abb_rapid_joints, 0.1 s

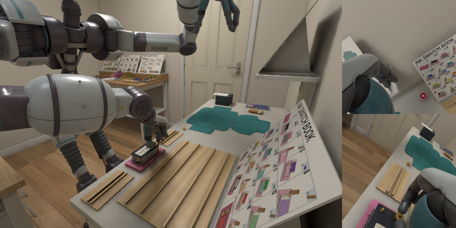R joints 93 44 -95 116 82 -45 -21, 528 9 48, -1 0 -100, 0 100 0, 3, tips 24 41 133, 27 74 135, 9 56 86. L joints 102 53 -46 118 68 -105 51, 660 240 495, 0 0 -100, -100 0 0, 119, tips 22 14 152, 30 -130 154, 6 -130 154. Torso joints 483. Base. Camera 906 -455 412, -51 78 -36, 84 54 -2
T_ROB_R: MoveAbsJ [92.8,43.7,-95.0,116.1,81.9,-44.6,-21.2], vmax, fine, tool0;
T_ROB_R: g_MoveTo 3.3;
T_ROB_R: Set_thumb [24.1,41.0,133.0];
T_ROB_R: Set_index [26.9,73.5,135.1];
T_ROB_R: Set_middle [8.7,55.7,86.2];
T_ROB_L: MoveAbsJ [102.5,52.5,-45.6,117.6,67.8,-105.1,51.3], vmax, fine, tool0;
T_ROB_L: g_MoveTo 119.0;
T_ROB_L: Set_thumb [21.5,13.6,151.9];
T_ROB_L: Set_index [29.9,-129.7,153.6];
T_ROB_L: Set_middle [5.8,-130.2,154.5];
Set_torso [483.0];
Set_base [0.0,0.0,0.0];

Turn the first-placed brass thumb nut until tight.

T_ROB_R: MoveAbsJ [92.7,43.7,-95.1,116.2,81.6,-44.5,-21.0], vmax, fine, tool0;
T_ROB_R: g_MoveTo 8.6;
T_ROB_R: Set_thumb [24.7,37.5,133.0];
T_ROB_R: Set_index [26.9,78.1,135.2];
T_ROB_R: Set_middle [8.7,55.8,85.6];
Set_base [0.0,0.1,0.0];
